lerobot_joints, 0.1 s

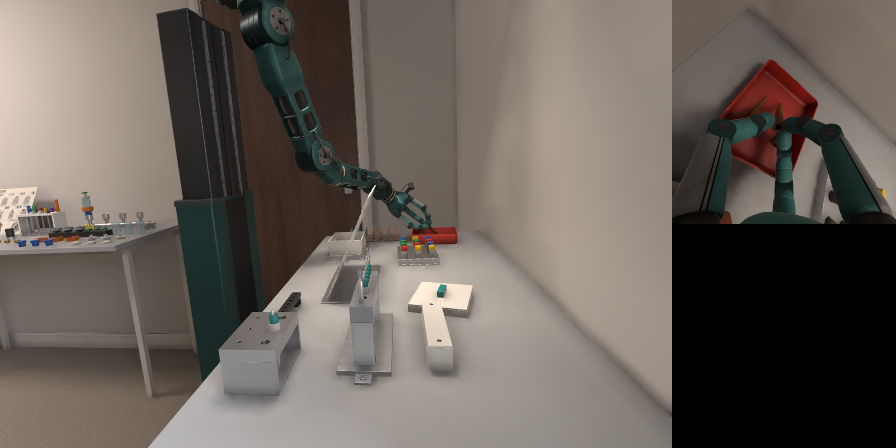R joints -58 15 61 -15 -22 129, 442 379 62, 77 0 -64, 12 -98 15, 9, tips 0 -21 152, 7 4 152, -8 5 152. Torso joints 826. Base. Camera 459 -938 317, -25 95 -18, 97 24 -7
{"j1.pos": -58.0, "j2.pos": 14.7, "j3.pos": 60.8, "j4.pos": -14.7, "j5.pos": -22.3, "j6.pos": 129.3, "grip.pos": 6, "thumb_x.pos": 0.0, "thumb_y.pos": -21.4, "thumb_z.pos": 152.2, "index_x.pos": 7.2, "index_y.pos": 4.2, "index_z.pos": 151.6, "middle_x.pos": -7.9, "middle_y.pos": 4.6, "middle_z.pos": 151.6, "t1.pos": 826.4, "forward.pos": 0.0, "left.pos": 0.0, "turn_left.pos": 0.0}

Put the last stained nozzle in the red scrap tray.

{"j1.pos": -58.0, "j2.pos": 14.7, "j3.pos": 60.9, "j4.pos": -14.6, "j5.pos": -22.4, "j6.pos": 129.2, "grip.pos": 10, "thumb_x.pos": 0.0, "thumb_y.pos": -24.3, "thumb_z.pos": 151.2, "index_x.pos": 10.1, "index_y.pos": 5.1, "index_z.pos": 151.5, "middle_x.pos": -10.9, "middle_y.pos": 5.6, "middle_z.pos": 151.6, "t1.pos": 826.4, "forward.pos": -0.1, "left.pos": 0.0, "turn_left.pos": 0.0}
